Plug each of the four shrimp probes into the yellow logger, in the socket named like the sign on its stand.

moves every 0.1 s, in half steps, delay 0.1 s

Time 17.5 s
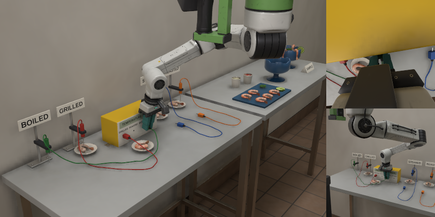C523 R479677619482597516565500576017e557583639

hold
hold
hold
R497500505
R503500499
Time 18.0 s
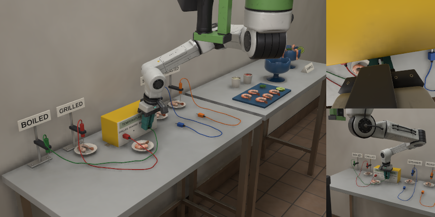C523 R478677620482597516565500576017e557583639

R504500498
hold
hold
R504500498500500500521
hold
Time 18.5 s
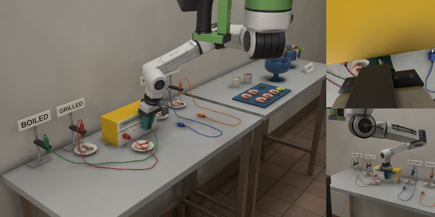C523 R478677620480597517565500576017e557583639

hold
hold
hold
R501498498
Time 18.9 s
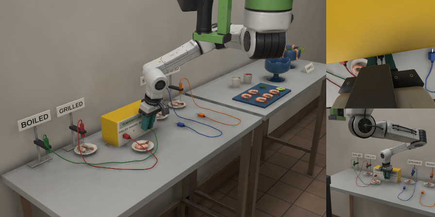C523 R479678620480597517565500576030e558583639

hold
hold
R502488497e506500502
R510470492
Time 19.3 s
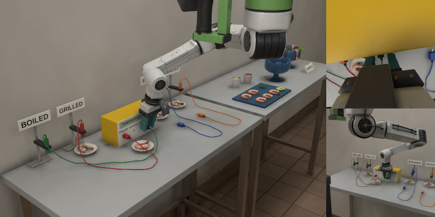C523 R479677619480597517565500576038e558583639

R528454498
R554450510500498500500
R573464528500496500500
R583492549500494500500
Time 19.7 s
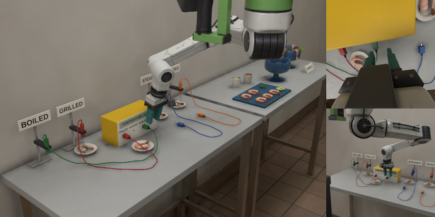C523 R487668620480596517564500577038e564577641

R586514561500492500500e595490502
R587520564498492499500e599496497
R585518563498494499500
R580518560500494500500
